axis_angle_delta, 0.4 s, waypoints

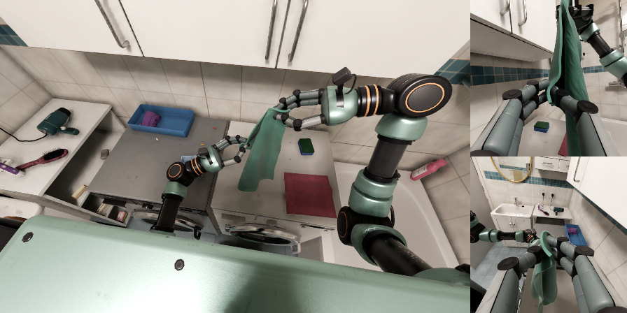R 439 -51 1355, 5 93 -36, 99 1 15, 0, tips 0 -8 146, 12 3 147, -12 4 148. L 456 33 1192, 45 -84 31, -85 -51 -14, 0, tips 0 8 146, 12 -6 148, -12 -5 147. Base. Head 9 57. Camera 122 10 1640, 53 8 -84, 15 -99 0

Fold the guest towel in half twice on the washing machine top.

right position: 0.0 0.0 0.0; thumb: 0.0 2.9 -1.8; index: 0.0 -2.2 -1.2; middle: 0.0 -2.5 -1.4
left position: 0.0 0.0 0.0; thumb: 0.0 -3.1 -2.0; index: 0.0 2.4 -1.4; middle: 0.0 2.3 -1.3
base: 0.0 0.0 0.0
head: -0.1 0.0
